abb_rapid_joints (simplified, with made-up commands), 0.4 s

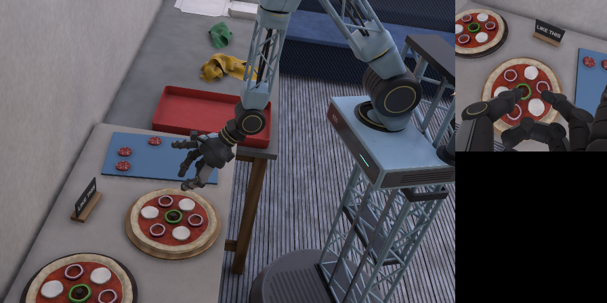R joints 8 38 8 138 6 -33 82, 645 -13 164, 61 -1 -79, -3 -100 0, 34, tips 0 -29 176, 30 126 155, 0 29 178, -30 -25 119. Torso joints 711. Camera 908 1061 1162, -26 -74 -62, -96 24 12
MoveAbsJ [8.2,37.9,7.7,137.9,6.0,-33.2,81.6], v10, fine, tool0;
g_MoveTo 33.8;
Set_thumb [0.0,-28.6,175.8];
Set_index [30.3,126.4,155.4];
Set_middle [0.0,28.5,178.1];
Set_ring [-30.3,-25.3,119.2];
Set_torso [710.7];

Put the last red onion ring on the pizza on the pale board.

MoveAbsJ [6.6,36.6,8.6,140.2,6.8,-34.2,81.1], v80, fine, tool0;
g_MoveTo 33.4;
Set_thumb [0.0,-28.2,175.7];
Set_index [30.3,128.3,153.3];
Set_middle [0.0,28.6,178.1];
Set_ring [-30.3,-24.8,119.0];
